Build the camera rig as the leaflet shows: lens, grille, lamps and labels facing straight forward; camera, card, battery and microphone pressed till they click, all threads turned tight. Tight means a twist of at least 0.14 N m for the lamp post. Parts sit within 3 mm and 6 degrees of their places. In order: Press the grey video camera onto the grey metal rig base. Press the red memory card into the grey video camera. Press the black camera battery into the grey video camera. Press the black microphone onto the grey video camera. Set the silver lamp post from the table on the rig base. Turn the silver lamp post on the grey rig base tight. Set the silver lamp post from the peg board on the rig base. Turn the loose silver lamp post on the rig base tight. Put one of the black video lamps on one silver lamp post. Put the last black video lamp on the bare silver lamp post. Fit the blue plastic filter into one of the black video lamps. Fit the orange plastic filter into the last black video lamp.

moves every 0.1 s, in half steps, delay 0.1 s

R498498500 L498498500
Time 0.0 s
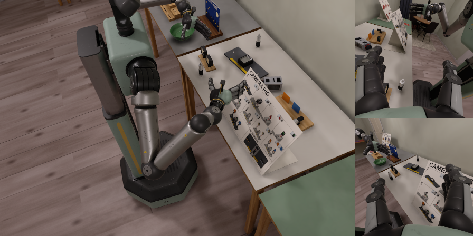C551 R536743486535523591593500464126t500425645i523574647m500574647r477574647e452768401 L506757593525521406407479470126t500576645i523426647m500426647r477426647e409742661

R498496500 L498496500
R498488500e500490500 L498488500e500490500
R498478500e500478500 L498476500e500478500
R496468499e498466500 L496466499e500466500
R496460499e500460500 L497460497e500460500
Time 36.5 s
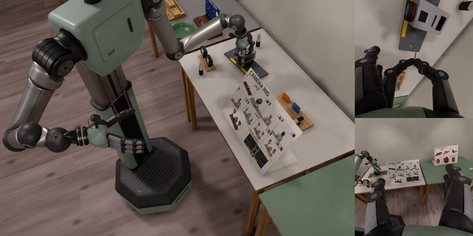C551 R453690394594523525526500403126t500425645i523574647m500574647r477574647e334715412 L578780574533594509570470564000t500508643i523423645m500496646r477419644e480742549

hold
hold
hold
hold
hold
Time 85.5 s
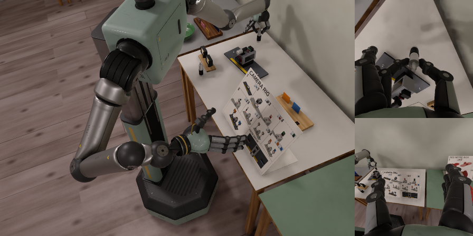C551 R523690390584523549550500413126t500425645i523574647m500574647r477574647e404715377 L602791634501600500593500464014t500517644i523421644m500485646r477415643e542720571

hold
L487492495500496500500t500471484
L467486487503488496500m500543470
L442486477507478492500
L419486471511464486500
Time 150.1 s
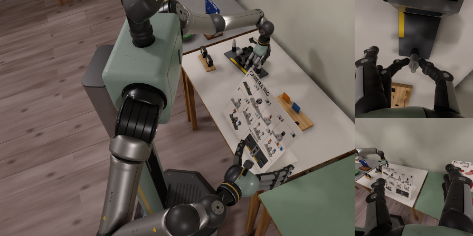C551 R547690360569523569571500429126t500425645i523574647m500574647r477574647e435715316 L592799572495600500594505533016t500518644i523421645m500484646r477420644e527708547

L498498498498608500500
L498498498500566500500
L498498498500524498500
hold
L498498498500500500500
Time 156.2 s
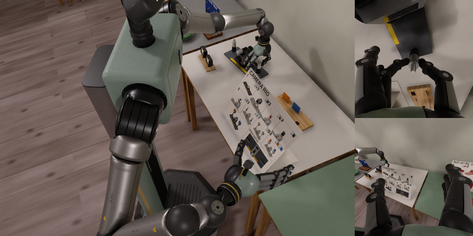C551 R547690360569523569571500429126t500425645i523574647m500574647r477574647e435715316 L592799572496600502599504491015t500518645i523422645m500484646r477422645e527707548

L498498500500522500500t500487495
Lm500518493
hold
Lt500490496m500514495
L498498498500496500500t500497499m500505499
L498498498500490500500t500501500m500500499
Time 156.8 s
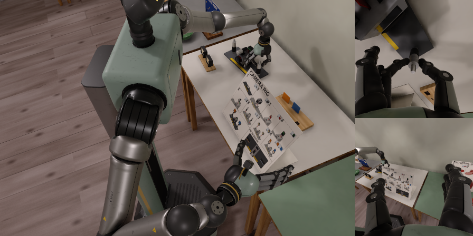C551 R547690360569523569571500429126t500425645i523574647m500574647r477574647e435715316 L592799573496600502598505482016t500518645i523422645m500484646r477422645e527706548

L498498498500484500500m500499500
L498498498500472500500t500501500
L498498498500438500500m500499500
L498498500500404500500t500503500m500498500e496514489
L498498498500388500500m500498500
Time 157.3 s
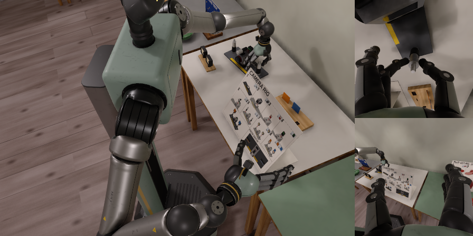C551 R547690360569523569571500429126t500425645i523574647m500574647r477574647e435715316 L592799572495600500598504519021t500520645i523422645m500481646r477422645e528707548

L495498497500384500500
L498496500502386500500t500502500i500490495m500499500r500490495
L498498500500382500500i500486492m500499500r500486492
L498498500500382500500i500483489m500499500r500484490e486528482
L498498498500386500500t500501500i500485489m500499500r500487491
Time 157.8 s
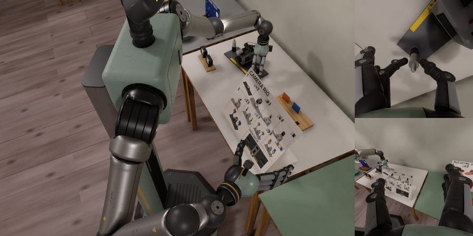C551 R547690360569523569571500429126t500425645i523574647m500574647r477574647e435715316 L592799572498600496517504599026t500523645i523410639m500479646r477411639e524713544

L498498498500386500500i500489492r500490493
L498498500500386500500i500493495r500493495
L498498498500384500500i500496497m500499500r500495496e482540459
L498498498500384500500r500496497
L498498498500386500500
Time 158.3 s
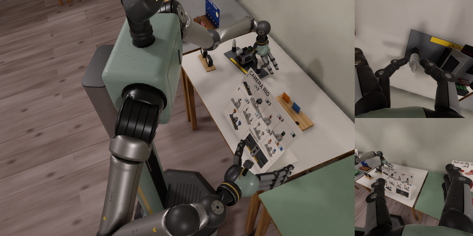C551 R547690360569523569571500429126t500425645i523574647m500574647r477574647e435715316 L592799572503600496420505560027t500524645i523398630m500478646r477399630e520723534

L498498500500386500500
L498498500500384500500
L498498500502384500500
L498500498502386500500
L498500498502386500500
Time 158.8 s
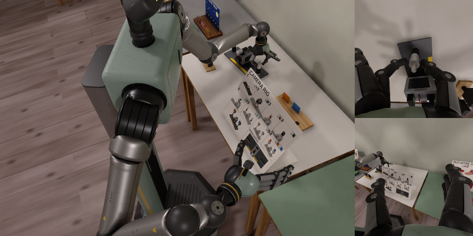C551 R547690360569523569571500429126t500425645i523574647m500574647r477574647e435715316 L592799572504600501411504456028t500524645i523398629m500478646r477397629e516731523

L498498498500386500500
L498498500500392500500
L498498500502434500500
hold
hold
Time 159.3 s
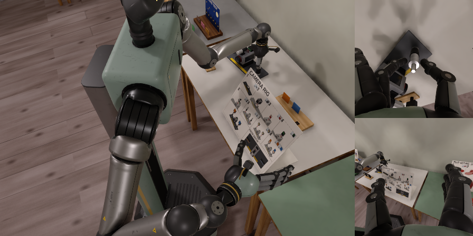C551 R547690359569523569571500429126t500425645i523574647m500574647r477574647e435715316 L592799572502600504464504407028t500524645i523398629m500478646r477397629e516733519

hold
L500498500500506500500t500496500m500503500
L500498500500512500500t500495500m500504500
L500498500500520500500t500495500m500504500
L498498500500532500500t500499500m500501500
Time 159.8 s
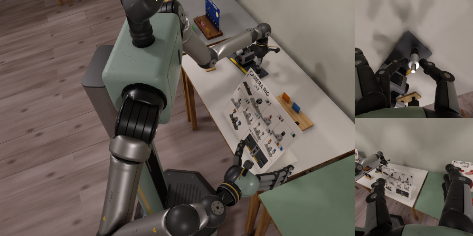C551 R547690359569523569571500429126t500425645i523574647m500574647r477574647e435715316 L592799572503600504456504410021t500520645i523398629m500481646r477397629e515733520

L498498500500564500500t500492497i500501501m500511496r500501501
L498498502500598500500t500483493i500504503m500524489r500504504
L498498502500614500500t500477489i500507506m500533482r500507506
L498498502500616498500i500506505m500531483r500507506
L500498502500614498500t500477489i500506505m500530484r500507505
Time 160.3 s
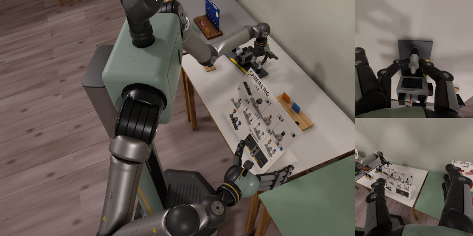C551 R547690359569523569571500429126t500425645i523574647m500574647r477574647e435715316 L592799572505600501403505477015t500518644i523403634m500485645r477403634e516731524

L500498502500614500500t500478490i500506505m500529485r500507505
L500496502500616500500t500479491i500506504r500506504
L502498502500616500500r500507504
L502498500500616500500i500504502m500528486r500506504
L502496500498614500500i500505503r500506504
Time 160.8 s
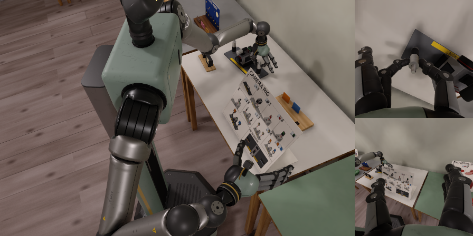C551 R547690360569523569571500429126t500425645i523574647m500574647r477574647e435715316 L592799572503600497427504568015t500518644i523411639m500485645r477412640e519724534

L502498500498614500500t500480491i500506503r500505503
L502498500500614500500i500506503m500527487r500502501
L502498498500616498500m500526487
L502498498500618498500t500481492i500505502r500501500
L502498498500616500500e518476511
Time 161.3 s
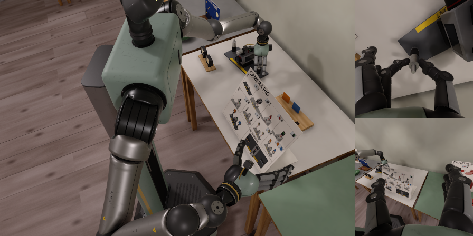C551 R547690360569523569571500429126t500425645i523574647m500574647r477574647e435715316 L592799572498600496526504596015t500518644i523418643m500485645r477417643e524713544

L502498498500614500500
L502498498500614500500i500502501m500526488r500503501
L500498498500616498500
L499498496500616498500r500503501
L499498496500606500500t500482492m500525488r500502501
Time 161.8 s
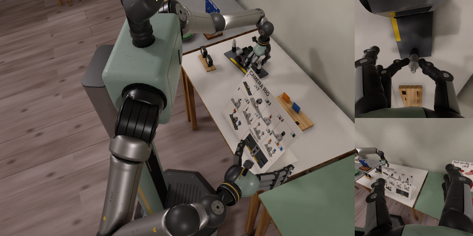C551 R547690360569523569571500429126t500425645i523574647m500574647r477574647e435715316 L592799573496600501599504511015t500518644i523422645m500485645r477421645e527707548

L499498496500570500500
hold
Lt500482493
hold
Lt500487495m500519492
L498498498500494500500t500495498m500507498
L498498498500490500500t500501500m500500501e501506494
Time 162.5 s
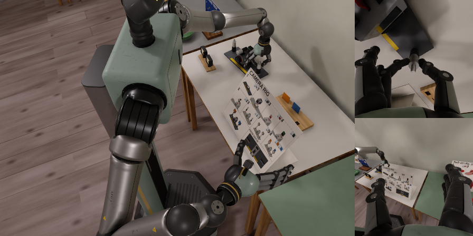C551 R547690360569523569571500429126t500425645i523574647m500574647r477574647e435715316 L592799573496600502598504480015t500518644i523422645m500484645r477422645e527706549

L498498498500484500500m500499500
L498498498500472500500t500501500
L500498498500438500500m500500499
L500498498500402500500t500502499m500499499
L498498498500386500500m500499499
